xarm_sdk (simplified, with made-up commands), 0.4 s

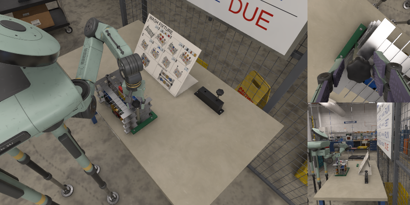R 423 -146 181, 0 0 -100, -59 81 0, 48. Base. Camera 133 -619 958, 37 45 -81, 77 -64 0
arm.set_servo_cartesian([422.8, -145.9, 180.8, 180.0, 0.0, -143.7])
arm.set_gripper_position(338)
base.move(0.0, 0.0, 0.0)

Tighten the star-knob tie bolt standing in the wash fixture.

arm.set_servo_cartesian([423.0, -145.9, 180.9, 180.0, 0.0, -142.7])
arm.set_gripper_position(175)
base.move(-0.1, 0.1, 0.0)
